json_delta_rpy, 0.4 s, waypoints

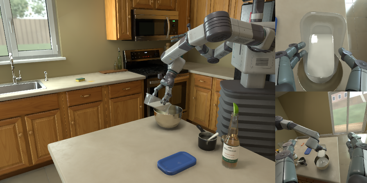R 422 -38 517, 50 86 -8, 85 -50 -17, 126, tips 0 -75 146, 12 74 147, -12 74 147. L 533 284 181, 40 36 -84, 67 -74 0, 81, tips 0 53 145, 12 -46 146, -12 -45 147. Camera 394 1434 553, 21 -94 -27, -98 -22 -2

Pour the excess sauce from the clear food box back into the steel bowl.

{"right": {"position": {"x": -0.1, "y": 0.0, "z": 0.1}, "rotation": {"roll": 0.0, "pitch": -0.1, "yaw": 0.0}}, "left": {"position": {"x": 2.9, "y": 2.4, "z": 2.4}, "rotation": {"roll": -6.7, "pitch": 6.9, "yaw": -0.4}, "grip": 0.53, "thumb": {"thumb_x": 0.0, "thumb_y": -14.9, "thumb_z": 0.0}, "index": {"index_x": 0.0, "index_y": 10.2, "index_z": -0.1}, "middle": {"middle_x": 0.0, "middle_y": 11.0, "middle_z": -1.0}}}
